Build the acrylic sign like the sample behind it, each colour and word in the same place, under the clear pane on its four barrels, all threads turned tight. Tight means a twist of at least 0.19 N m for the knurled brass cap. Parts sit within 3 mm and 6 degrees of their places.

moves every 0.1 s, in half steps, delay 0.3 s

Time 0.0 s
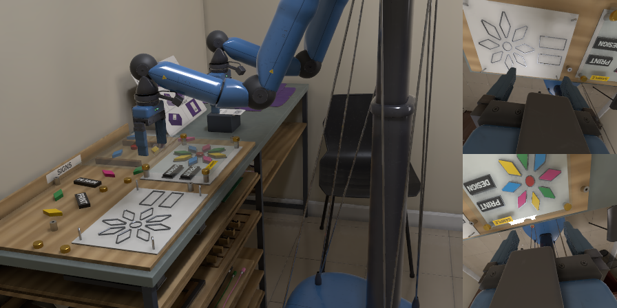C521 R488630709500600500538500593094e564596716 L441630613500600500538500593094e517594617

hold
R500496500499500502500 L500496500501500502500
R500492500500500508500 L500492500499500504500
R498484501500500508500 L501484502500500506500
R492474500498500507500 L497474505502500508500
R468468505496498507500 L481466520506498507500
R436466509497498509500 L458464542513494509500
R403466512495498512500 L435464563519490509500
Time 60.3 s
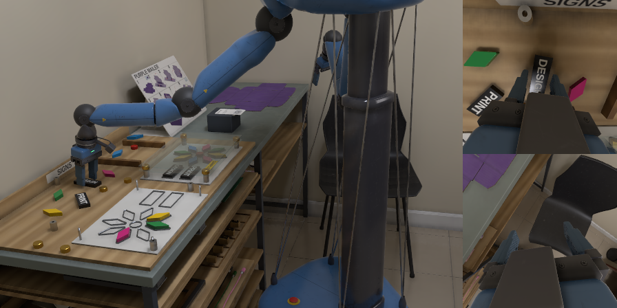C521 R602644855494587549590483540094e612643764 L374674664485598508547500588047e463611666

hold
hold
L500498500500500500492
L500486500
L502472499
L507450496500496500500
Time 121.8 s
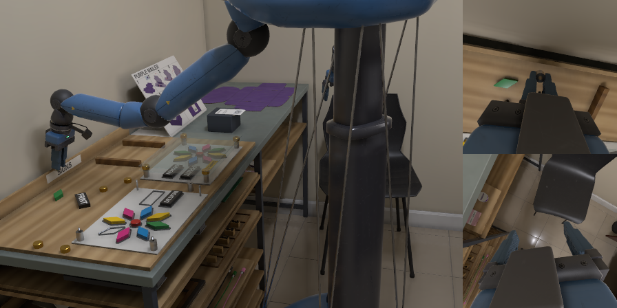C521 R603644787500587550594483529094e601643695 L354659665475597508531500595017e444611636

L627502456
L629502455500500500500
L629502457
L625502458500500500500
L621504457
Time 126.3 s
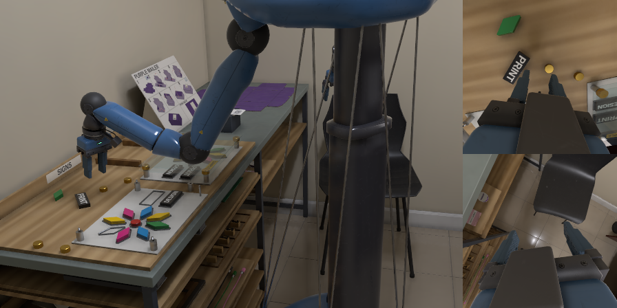C521 R602644787500587550594483529094e601643695 L385659642486598513570501571042e466632623

L437530498500524500500
L466540500501512502500
L487536500501504502500
L496524501
hold
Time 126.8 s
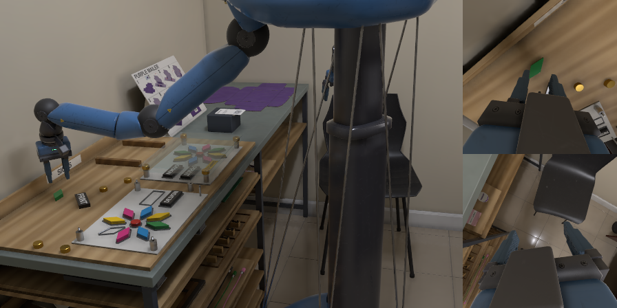C521 R602644787500587550594483529094e601643695 L358662642494599516590499543042e441611623

L500504500
hold
hold
L502514501
L501526502
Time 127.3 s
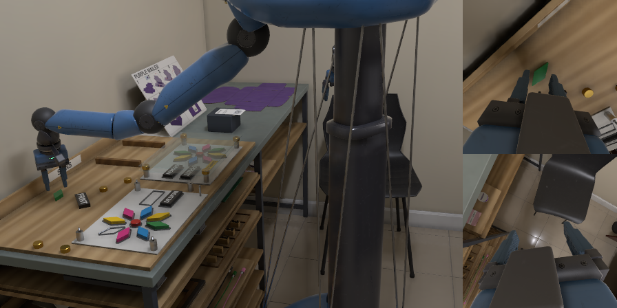C521 R603644787500587550594483529094e601643695 L357668642493598516591499541042e440609623

L501528502
L500522500
L500516500
L500508500500500500480
hold
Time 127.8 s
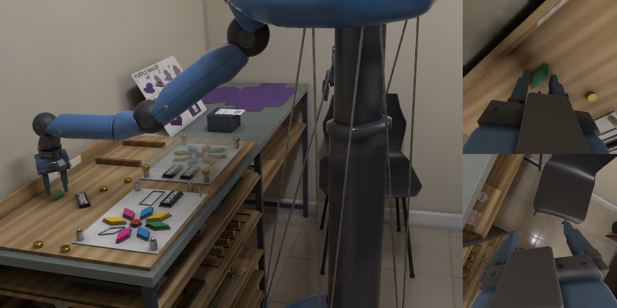C521 R603644787500587550594483529094e601643695 L357672642493598516591499541042e440609623

hold
hold
hold
hold
L500498500500500500493
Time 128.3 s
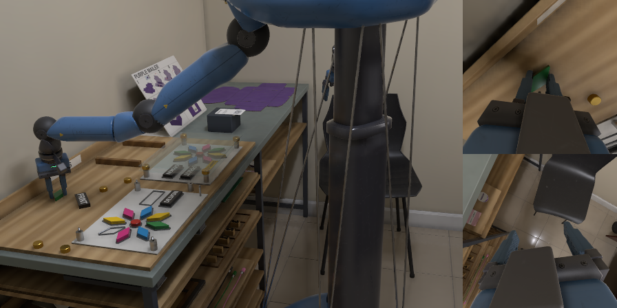C521 R603644787500587550594483529094e601643695 L357675642493598516591499541028e440609623

L500488500
L501474498500500500504
L505460494498496501500
L512454486498488499500
L533466463499468496500
L554486436498446494500
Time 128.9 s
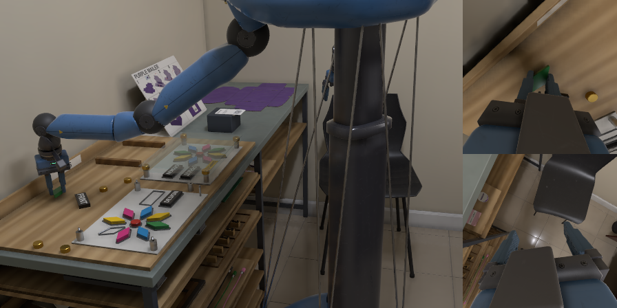C521 R603644787500587550594483529094e601643695 L357671642493598516591500542027e440609623

L570498414496428493500
L579502401493416492500
L584502396494412493500
L584502396495410497500
L585502395496410499500
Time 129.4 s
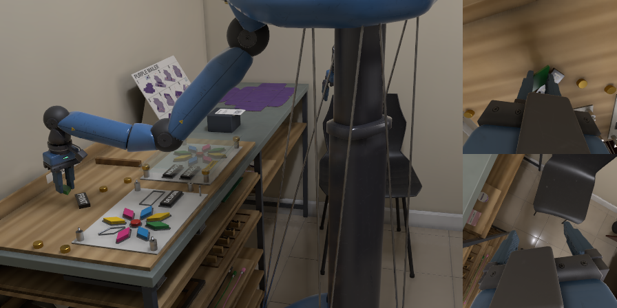C521 R603644787500587550594483529094e601643695 L370665626491599509563498578027e451622618

L586500397496410499500
L585500395496410501500
L584502396497412505500
L580506403496416507500
L572510412496424507500
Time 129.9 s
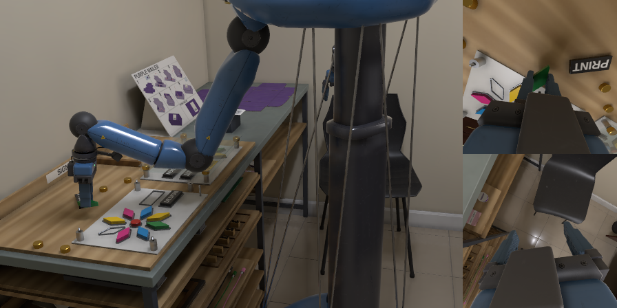C521 R603644787500587550594483529094e601643695 L393665599489599497483501599027e471635610

L550520437497446505500
L529530464499470502500
L512528484498486501500
L503518495
L500508500
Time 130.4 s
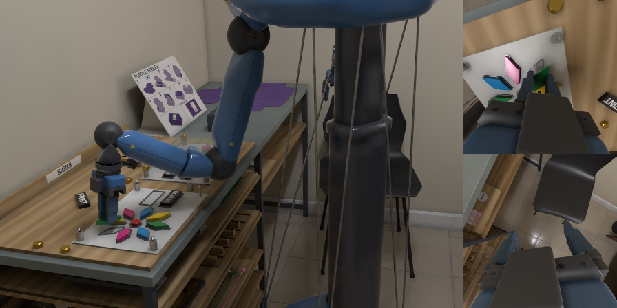C521 R603644787500587550594483529094e601643695 L412668577488599488427500568027e487641607

hold
hold
L500504500
L501510502501500502500
L501510502
L500506500498500501510
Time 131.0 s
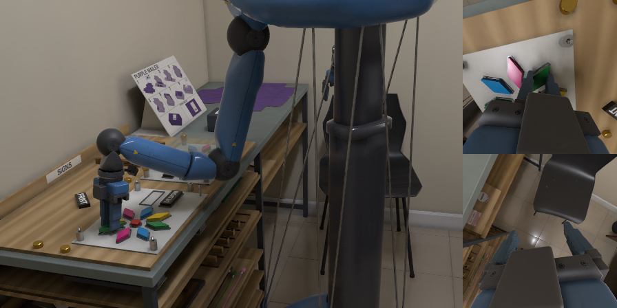C521 R603644787500587550594483529094e601643695 L413672576489598487424500565027e490642607

L502504499500500500508
hold
hold
hold
hold
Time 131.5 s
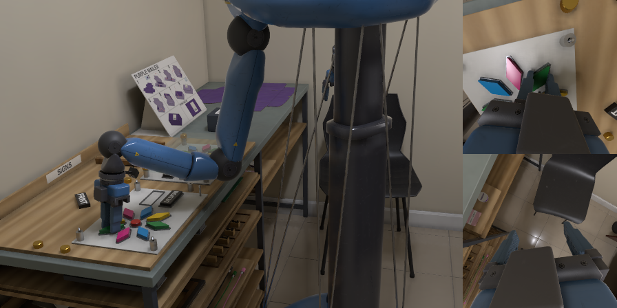C521 R603644787500587550594483529094e601643695 L413673576488598486424500565027e491642608

L499500498
L499490498
L498476501
L495466506498504499500
L491466513499514496500
L479478534498538494500
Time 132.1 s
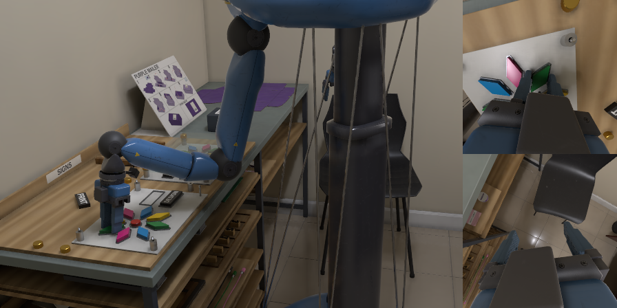C521 R603644787500587550594483529094e601643695 L413673576488598487424500565035e491642608

L465492557497562490512
L455500574496580487500
L449500582498590486500
L447500587498592488500
L447500587498594488500
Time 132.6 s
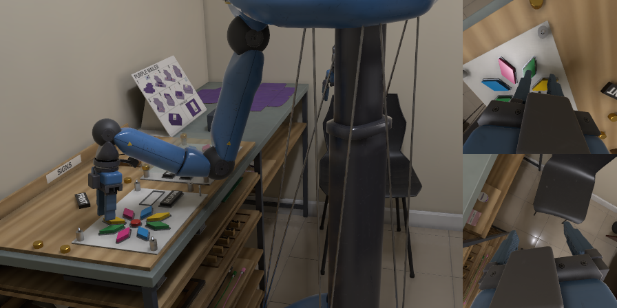C521 R603644787500587550594483529094e601643695 L408666583489599488445504584035e485641608

L449498586500594487500
L448498584503594489500
L446500585503596491500
L448500584503592491500
L457504571504580493500
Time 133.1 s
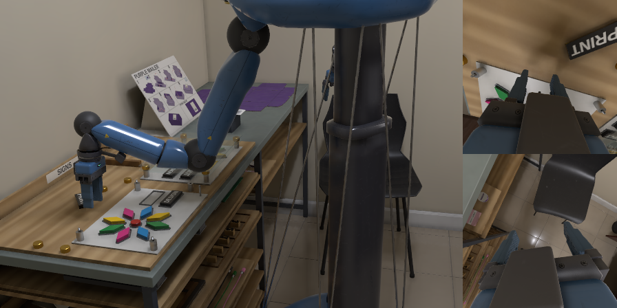C521 R603644787500587550594483529094e601643695 L393666607494600494530508595047e472636613

L467508556505562496500
L481510533504538499500
L491506513502516499500
hold
hold
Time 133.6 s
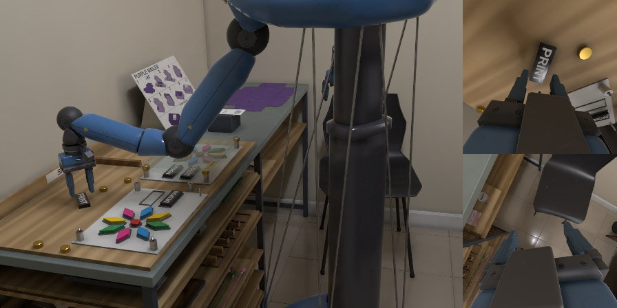C521 R602644787500587550594483529094e601643695 L380668627500600500589500545047e458627620

L500514500501500502500
L501526502
L501528502
L501524502
L502516499
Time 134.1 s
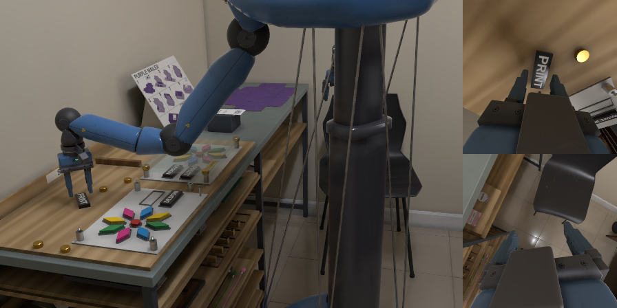C521 R603644787500587550594483529094e601643695 L379670629500600500592500539047e457626620

L502508499500500500480
L500504500
hold
hold
hold
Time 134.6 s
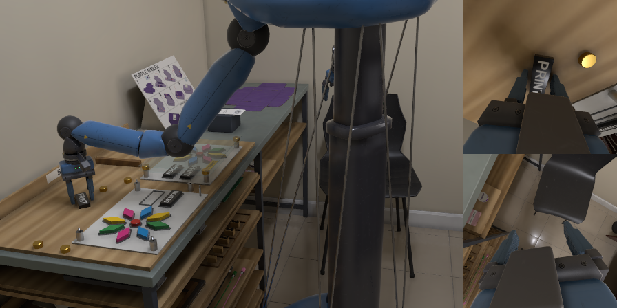C521 R603644787500587550594483529094e601643695 L379675629500600500592500539047e458627620

hold
L499498498500500500492
L499496498
L500490500
L502482508500498500500
L505474517500494500500
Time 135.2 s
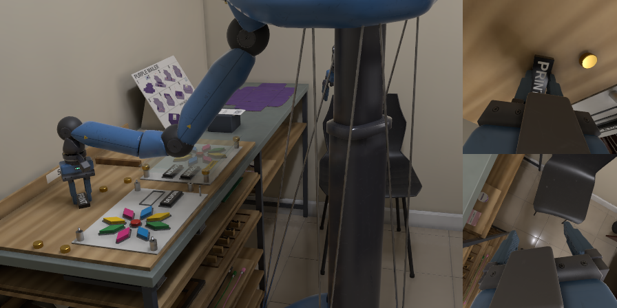C521 R603644787500587550594483529094e601643695 L379675629500600500592500539033e458627620

L510470547500482500500
L518470580500468500500
L524470608500458500500
L527472624500452500500
L528470629499448498500
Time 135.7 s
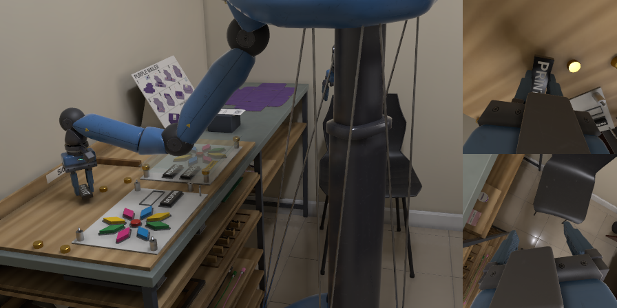C521 R603644787500587550594483529094e601643695 L381670637500600500588500548033e458627623

L528470629500448500500
L528470627502448499500
L527470625502448499500
L524470616500452500500
L522474600500458500500
